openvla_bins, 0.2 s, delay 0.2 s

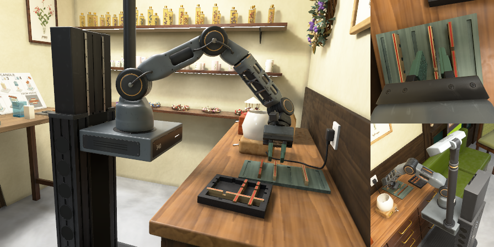R 298 109 881, -24 85 -47, -94 -9 32, 27. Base. Camera 1156, 3 -98 -20

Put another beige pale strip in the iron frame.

127 136 129 128 127 129 48 128 128 128
